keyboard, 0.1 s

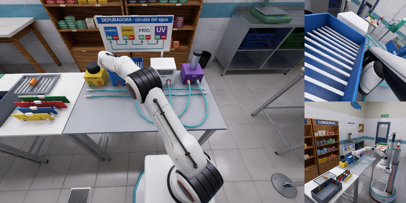R -127 655 655, 0 100 10, 100 0 -1, 4, tips 24 48 154, 26 82 157, 9 64 89, -14 61 79, -31 59 72. Base. Head -2 52. Camera 688, 0 79 62, 100 0 0

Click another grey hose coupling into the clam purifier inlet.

> f1 w1 x4
